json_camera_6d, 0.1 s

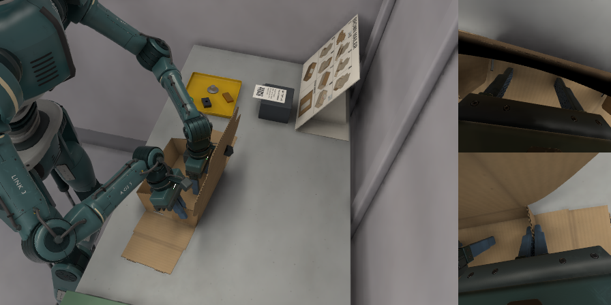R -125 167 1162, 35 73 59, -29 68 -67, 3. L -85 85 1293, 1 71 70, -29 68 -68, 80. Base. Camera 1016, 8 -69 -72
{"right": {"position": [-0.125, 0.167, 1.162], "rotation": [0.891, -0.066, -0.448, -0.288, 0.681, -0.673], "gripper": 0.003}, "left": {"position": [-0.085, 0.085, 1.293], "rotation": [0.958, 0.197, -0.209, -0.288, 0.677, -0.678], "gripper": 0.080}, "base": [0.000, 0.000, 0.000]}

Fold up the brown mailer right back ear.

{"right": {"position": [-0.130, 0.173, 1.170], "rotation": [0.893, -0.060, -0.445, -0.288, 0.684, -0.670], "gripper": 0.003}, "left": {"position": [-0.085, 0.091, 1.303], "rotation": [0.962, 0.189, -0.199, -0.274, 0.680, -0.680], "gripper": 0.079}, "base": [0.000, 0.000, 0.000]}
